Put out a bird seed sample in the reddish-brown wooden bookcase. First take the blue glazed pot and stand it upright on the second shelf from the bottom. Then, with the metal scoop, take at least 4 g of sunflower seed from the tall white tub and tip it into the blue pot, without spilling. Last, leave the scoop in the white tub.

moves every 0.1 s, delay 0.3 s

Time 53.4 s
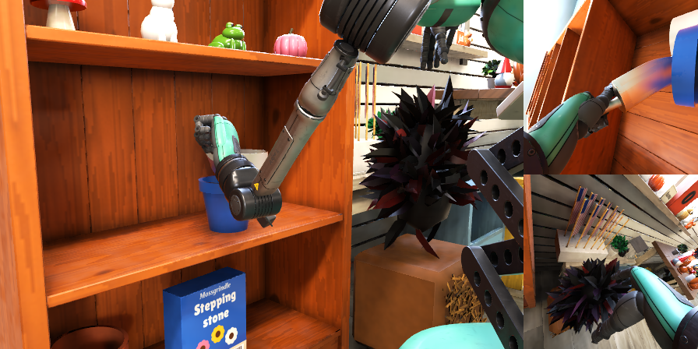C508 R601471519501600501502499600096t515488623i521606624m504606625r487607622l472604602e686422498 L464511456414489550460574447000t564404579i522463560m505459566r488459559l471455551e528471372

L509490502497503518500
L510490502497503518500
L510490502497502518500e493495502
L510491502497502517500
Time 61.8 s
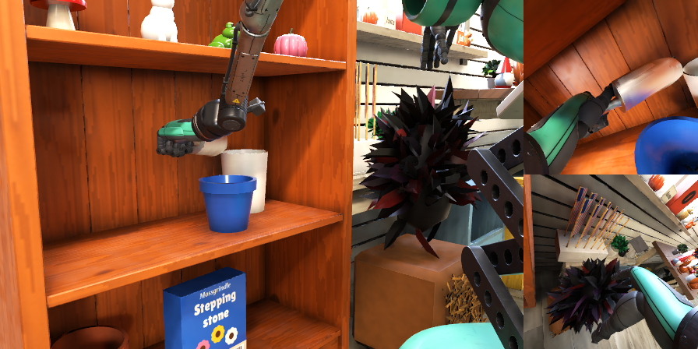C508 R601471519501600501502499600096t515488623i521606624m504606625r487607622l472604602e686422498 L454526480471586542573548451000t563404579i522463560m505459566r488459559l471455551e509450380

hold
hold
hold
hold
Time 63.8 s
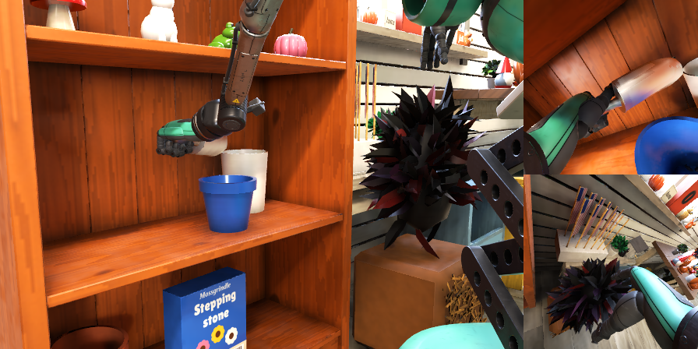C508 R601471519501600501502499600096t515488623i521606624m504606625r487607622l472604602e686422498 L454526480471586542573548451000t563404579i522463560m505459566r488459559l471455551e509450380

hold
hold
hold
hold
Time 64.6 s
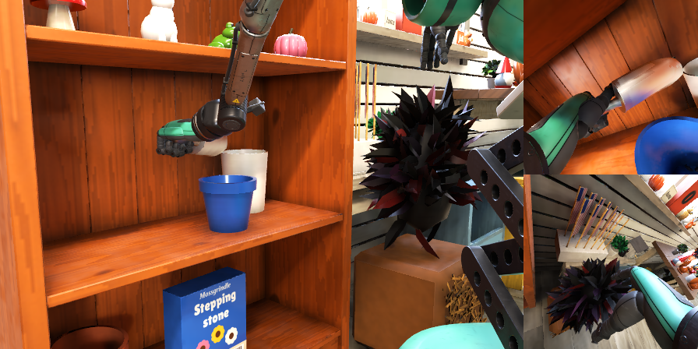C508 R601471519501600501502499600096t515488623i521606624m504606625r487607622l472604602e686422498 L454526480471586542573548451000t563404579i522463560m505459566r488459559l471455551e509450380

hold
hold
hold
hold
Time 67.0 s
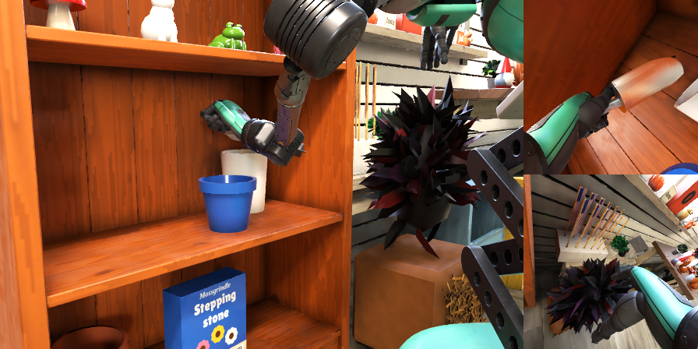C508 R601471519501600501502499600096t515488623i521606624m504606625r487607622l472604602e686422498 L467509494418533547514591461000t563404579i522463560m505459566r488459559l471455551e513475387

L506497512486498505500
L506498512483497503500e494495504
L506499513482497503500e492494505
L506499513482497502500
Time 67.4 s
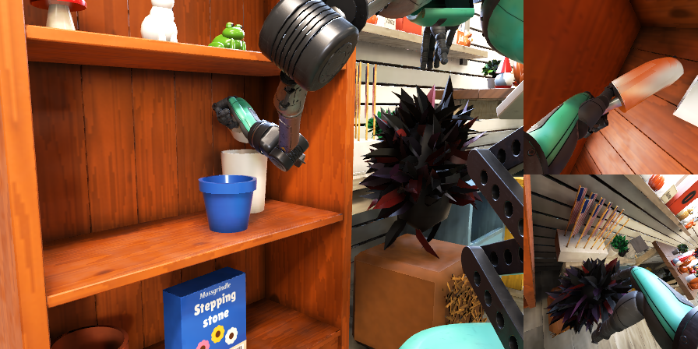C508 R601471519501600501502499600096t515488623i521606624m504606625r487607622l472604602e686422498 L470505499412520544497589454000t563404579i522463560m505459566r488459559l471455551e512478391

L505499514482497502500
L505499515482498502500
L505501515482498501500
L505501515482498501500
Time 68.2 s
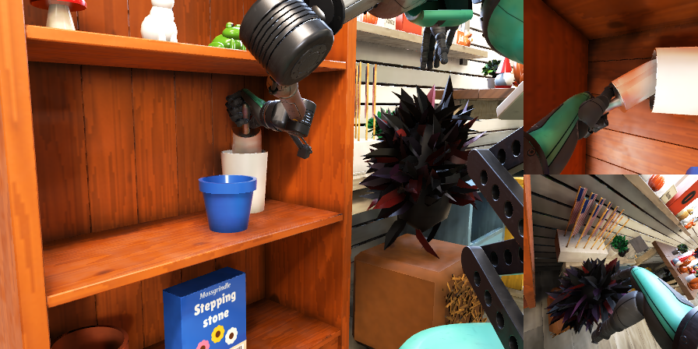C508 R601471519501600501502499600096t515488623i521606624m504606625r487607622l472604602e686423498 L474506511408532521498552415000t563404579i522463560m505459566r488459559l471455551e505475399

L499513513484499499500
L499514510486499498500
L499509505492499499500
hold
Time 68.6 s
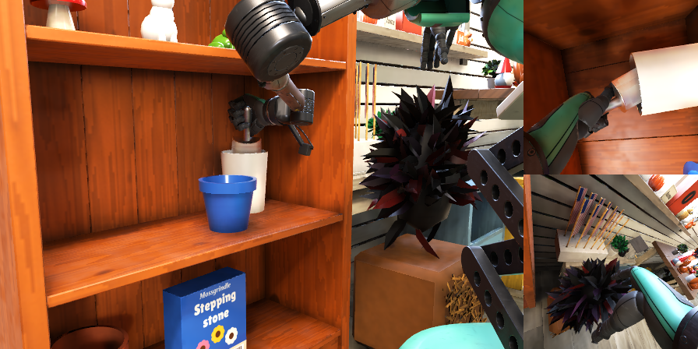C508 R601471519501600501502499600096t515488623i521606624m504606625r487607622l472604602e686423498 L474510517407535509501528404000t563404579i522463560m505459566r488459559l471455551e499473410

hold
hold
L500499500500500499500
hold
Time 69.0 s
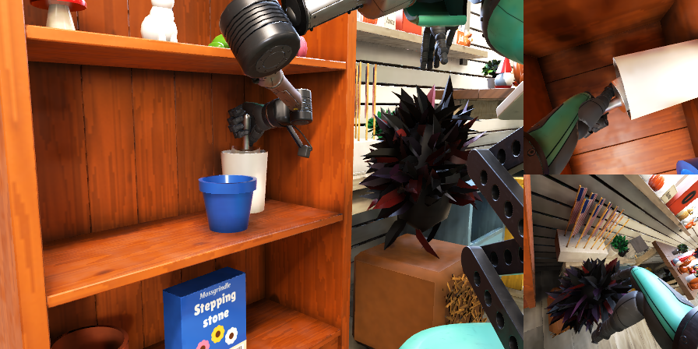C508 R601471519501600501502499600096t515488623i521606624m504606625r487607622l472604602e686423498 L474514519407537503503515401000t563404579i522463560m505459566r488459559l471455551e497472416

hold
hold
hold
L499507502494500500500e496494510
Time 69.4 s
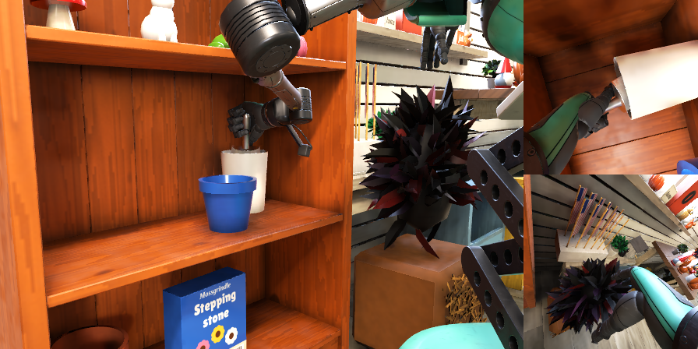C508 R601471519501600501502499600096t515488623i521606624m504606625r487607622l472604602e686423498 L474514519407538503503515401000t563404579i522463560m505459566r488459559l471455551e497472416

L498514504489500499500
L498513504488500499500
L499510503490500499500e499501510
L500505505
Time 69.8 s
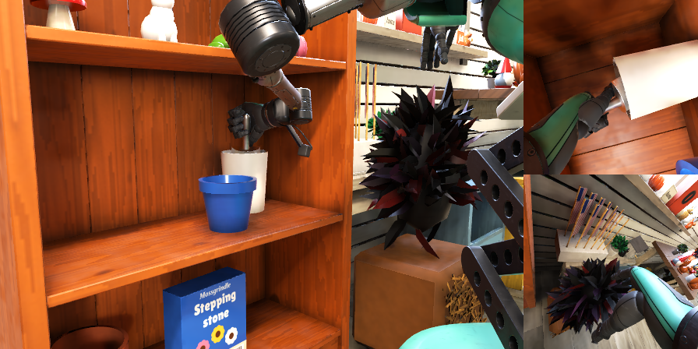C508 R601471519501600501502499600096t515488623i521606624m504606625r487607622l472604602e686423498 L474515519407538502503514401000t563404579i522463560m505459566r488459559l471455551e496471417

L501503506
L501502507502500500500
L501502507504500499500
L501502504506500499500
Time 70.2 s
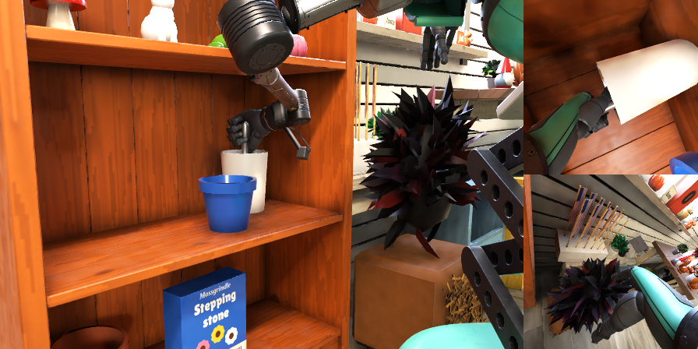C508 R601471519501600501502499600096t515488623i521606624m504606625r487607622l472604602e686423498 L473520521408539496503498400000t563403579i522463560m505459566r488459559l471455551e495470422

L500502501507500500500
L499503498508500499500
L499503496509500499500
L499503494510500499500
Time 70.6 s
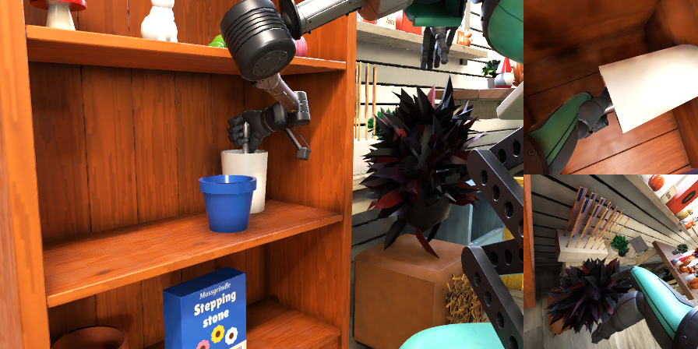C508 R601471519501600501502499600096t515488623i521606624m504606625r487607622l472604602e686423498 L473520524408540498504503400000t563404579i522463560m505459566r488459559l471455551e496473424

L499503494510500499500
L499501494508500500500
L500498494508500500500
L501491492508500501500
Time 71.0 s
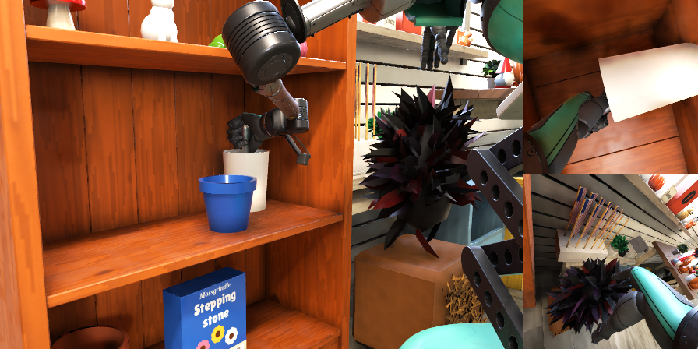C508 R601471519501600501502499600096t515488623i521606624m504606625r487607622l472604602e686423498 L473522523409541503504515401000t563404579i522463560m505459566r488459559l471455551e498475420

L502483490509501502500
L502477486511501502500
L502476483513501502500
L501479482516501502500
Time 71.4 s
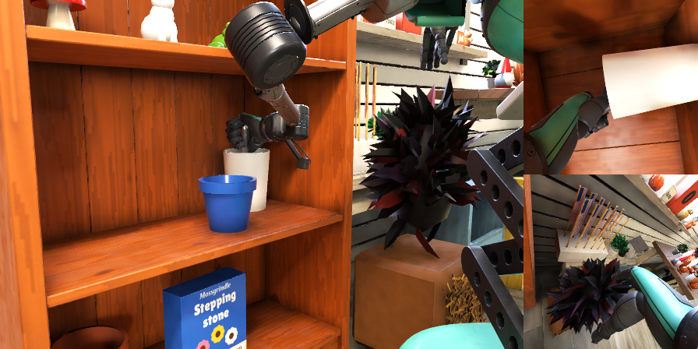C508 R601471519501600500502499600096t515488623i521606624m504606625r487607622l472604602e686423498 L473521520409540508503527404000t563404579i522463560m505459566r488459559l471455551e499476415

L500483482518502501500
L499488483518502500500
L498493484518502500500
L496497485519502499500
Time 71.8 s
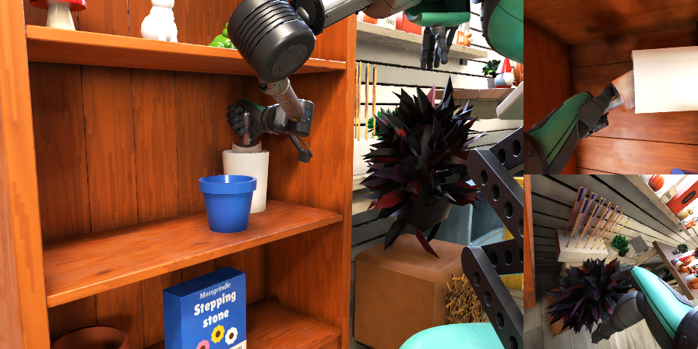C508 R601471519501600501502499600096t515488623i521606624m504606625r487607622l472604602e686423498 L474511514408535518500545411000t563404579i522463560m505459566r488459559l471455551e501474405

L495499485519502498500
L495501486519503498500
L495502486518503498500e505504496
L494503487518503498500e504505499
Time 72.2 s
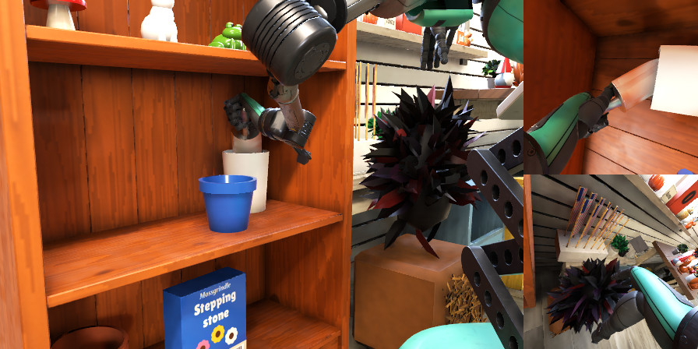C508 R601471519501600501502499600096t515488623i521606624m504606625r487607622l472604602e686423498 L473508507409529530498568426000t563404579i522463560m505459566r488459559l471455551e507476396

L495504488518503497500e505507500
L495504489517503497500e505508501
L495504490515502497500e504508502
L496503493511501498500
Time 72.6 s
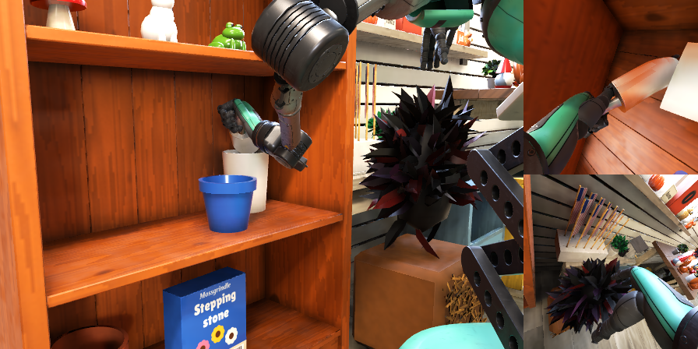C508 R601471519501600501502499600096t515488623i521606624m504606625r487607622l472604602e686423498 L471509502411522541497585447000t563404579i522463560m505459566r488459559l471455551e510478393

L498502496507501499500
hold
hold
L500499499501500499500
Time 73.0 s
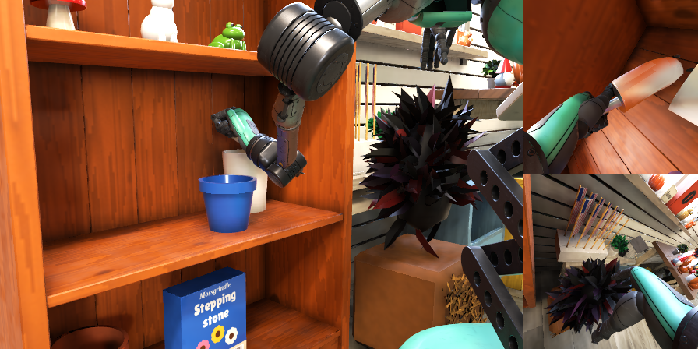C508 R601471519501600501502499600096t515488623i521606624m504606625r487607622l472604602e686423498 L469510498414515548498594467000t563404579i522463560m505459566r488459559l471455551e511481394

hold
hold
hold
hold
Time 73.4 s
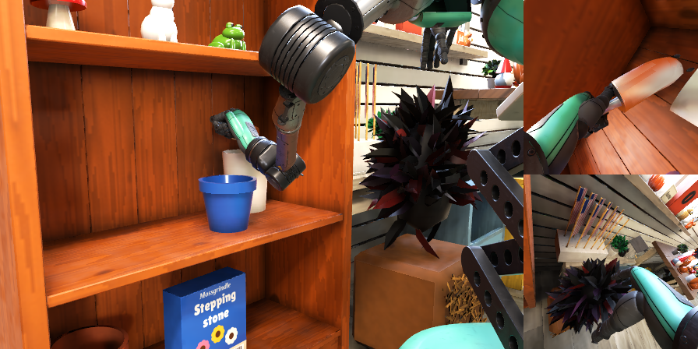C508 R601471519501600501502499600096t515488623i521606624m504606625r487607622l472604602e686423498 L469510498414514549498595470000t563404579i522463560m505459566r488459559l471455551e512482394

hold
L498499496500501499500
L496499491499501497500
L493499482498503495500
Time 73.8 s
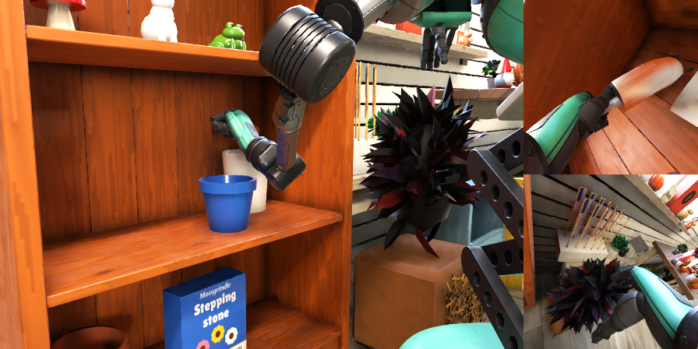C508 R601471519501600501502499600096t515488623i521606624m504606625r487607622l472604602e686423498 L469510498414514549499595470000t563404579i522463560m505459566r488459559l471455551e512482394

L489500474497504493500
L487500469497505492500
L486501467497505492500e500467479
L486504466497505493500e501469482
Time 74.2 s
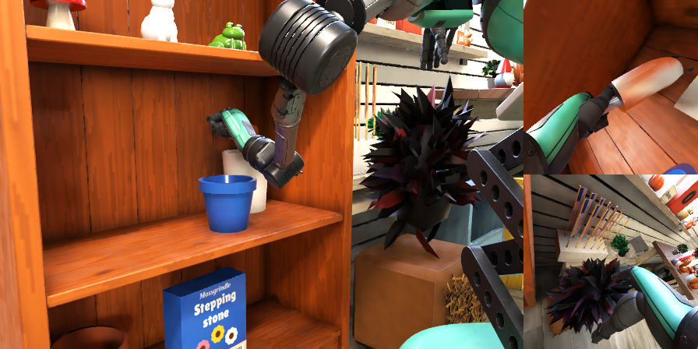C508 R601471519501600501502499600096t515488623i521606624m504606625r487607622l472604602e686423498 L468510495415517550501595469000t563404579i522463560m505459566r488459559l471455551e512478390

L486507468498504495500e501476488
L487511468498504498500
L488513469497503500500
L488515469497502501500
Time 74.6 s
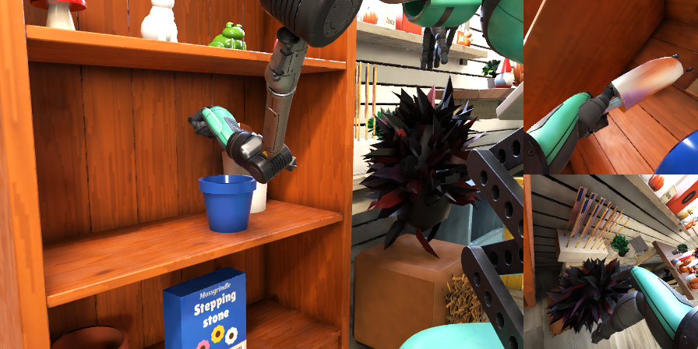C508 R601471519501600501502499600096t515488623i521606624m504606625r487607622l472604602e686423498 L462512480423530556509593463000t563404579i522463560m505459566r488459559l471455551e512464381

L489514469498502501500
L491511473498502503500e499497500
L494507478498501505500
L499502486498500510500
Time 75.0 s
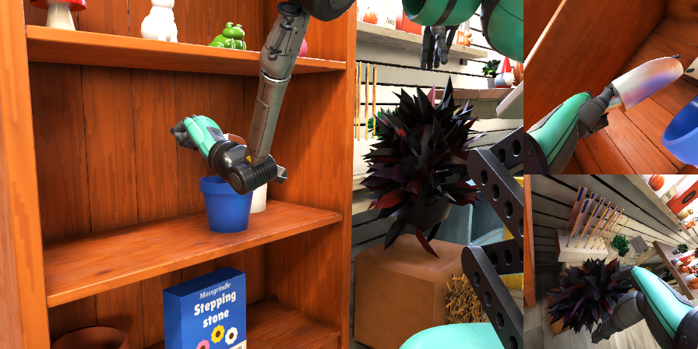C508 R601471519501600500502500600096t515488623i521606624m504606625r487607622l472604602e686422498 L457518467426533559508591459000t563404579i522463560m505459566r488459559l471455551e513459379

L504496493499499514500
L507492497499498516500
L508490500499498517500
L508490501499498518500e501506501
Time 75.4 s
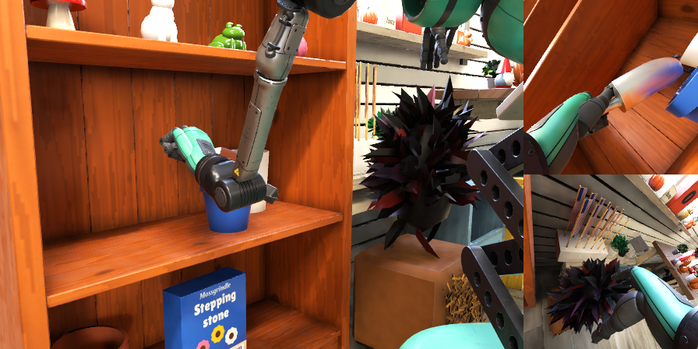C508 R601471519501600501502499600096t515488623i521606624m504606625r487607622l472604602e686423498 L454521457425529559500590456000t563404579i522463560m505459566r488459559l471455551e513459378

L508490501499498518500
L509490501499499518500
L509489501499500519500
L510489501499501519500
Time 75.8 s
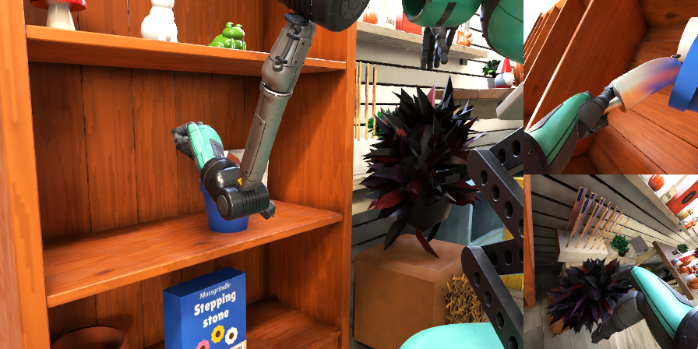C508 R601471519501600501502499600096t515488623i521606624m504606625r487607622l472604602e686423498 L457517457418510557478586454000t563404579i522463560m505459566r488459559l471455551e515463378

L510490501499501518500
L510490501499501518500e496500504
L510490501499502518500e495500505
L510490501499503518500
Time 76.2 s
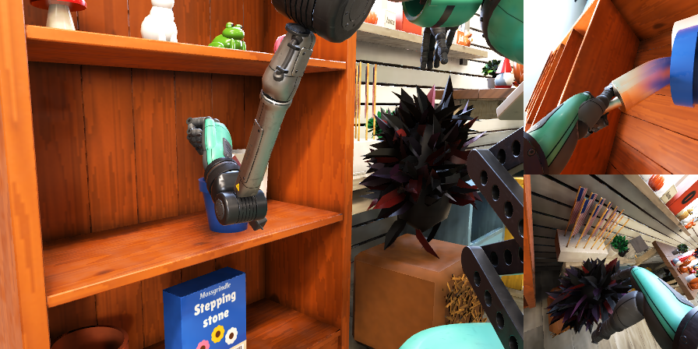C508 R601471519501600501502499600096t515488623i521606624m504606625r487607622l472604602e686423498 L461512457418490556458577452000t563404579i522463560m505459566r488459559l471455551e515465379

L510489501499503518500
L510490501498502518500
L510490502498502518500
L510491501499502518500
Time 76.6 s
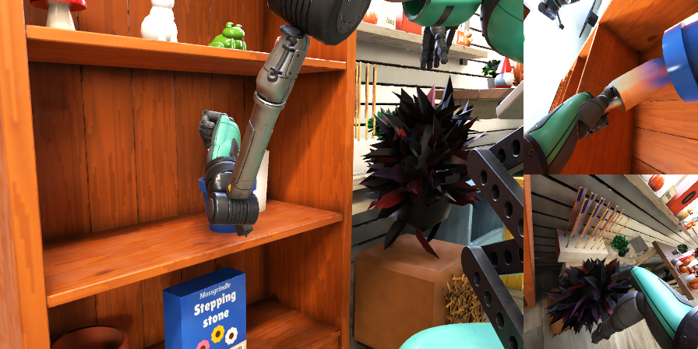C508 R601471519501600501502499600096t515488623i521606624m504606625r487607622l472604602e686422497 L466506458426468558436560452000t563404579i522463560m505459566r488459559l471455551e514466380

L510493501499502517500
L510495502498502515500e494493503
L510497502497503514500e495492503
L511498502497503514500e496494502
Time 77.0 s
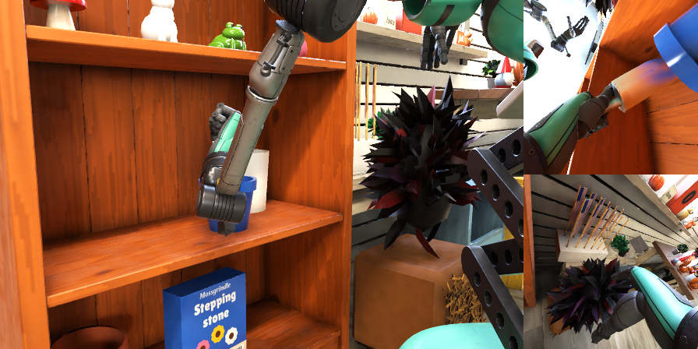C508 R601471519501600501502499600096t515488623i521606624m504606625r487607622l472604602e686422498 L471502458438451562421539452000t563404579i522463560m505459566r488459559l471455551e513465380

L511497501497503514500
L511499501497502514500
L511498502497502514500e501496497
L511498502497503514500e504499495
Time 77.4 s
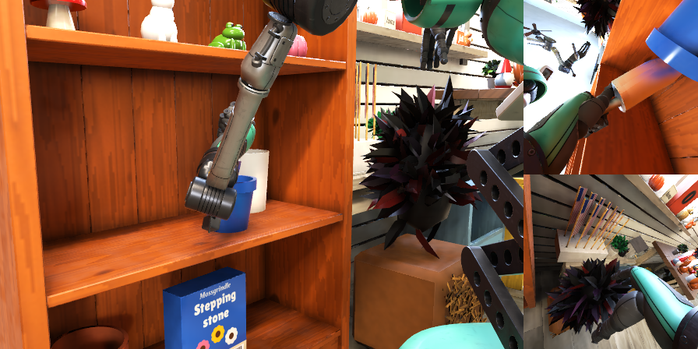C508 R601471519501600501502499600096t515488623i521606624m504606625r487607622l472604602e686422498 L476500460453441566413518454000t563404579i522463560m505459566r488459559l471455551e511462381

L510498501497503514500e504498495
L511498502497502514500
L511497502497502514500
L510497501497502513500e504493494
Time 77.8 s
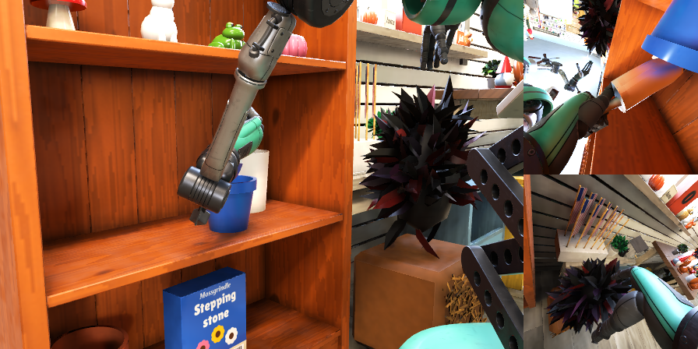C508 R601471519501600501502499600096t515488623i521606624m504606625r487607622l472604602e686422497 L482500460468436570410497456000t563403579i522463560m505459566r488459559l471455551e512460380

L508498501497502511500e506497493
L506498501498502508500e505499495
L504498501499501505500
hold
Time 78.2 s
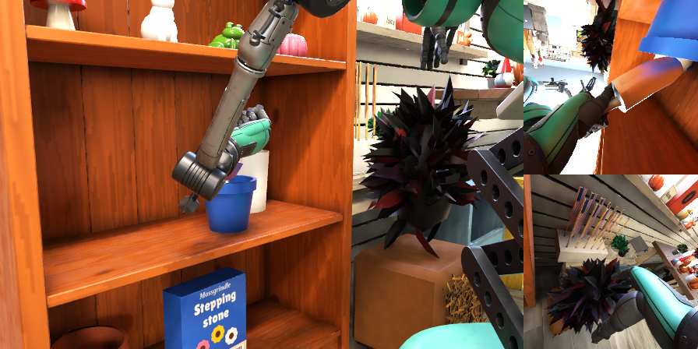C508 R601471519501600501502499600096t515488623i521606624m504606625r487607622l472604602e686423498 L487499461483435574412477460000t563403579i522463560m505459566r488459559l471455551e513458378

L500498500500501501500
L500499499
hold
hold
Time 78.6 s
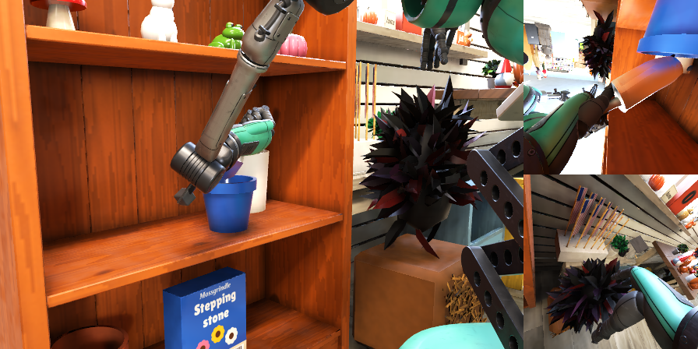C508 R601471519501600501502499600096t515488623i521606624m504606625r487607622l472604602e686423498 L489499462490436576413469461000t563403579i522463560m505459566r488459559l471455551e514457377

hold
hold
L499500500501499498500
L497500500501499495500
